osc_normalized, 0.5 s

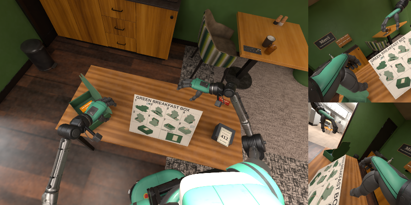R 522 -179 363, 21 38 -90, 68 60 41, 82, tips 15 -2 124, 21 95 125, 4 96 125, -12 96 122, -27 93 108. L 520 228 367, 22 -38 -90, -68 60 -42, 60, tips 15 -9 125, 21 -84 126, 4 -84 125, -12 -84 122, -27 -87 109. Base. Camera 164 182 1065, 44 -22 -87, -31 -95 9

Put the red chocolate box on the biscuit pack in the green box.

[0.000, 0.000, 0.000, 0.000, 0.000, 0.000, -0.70, 0.000, 0.000, 0.000, 0.000, 0.000, 0.000, 0.000, 0.000, 0.000, 0.000, 0.000, 0.000, 0.000, 0.000, 0.000, 0.000, 0.000, 0.000, 0.000, 0.000, 0.000, -0.24, 0.000, 0.000, 0.000, 0.000, 0.000, 0.000, 0.000, 0.000, 0.000, 0.000, 0.000, 0.000, 0.000, 0.000, 0.000, -0.010, -0.097, 0.025]
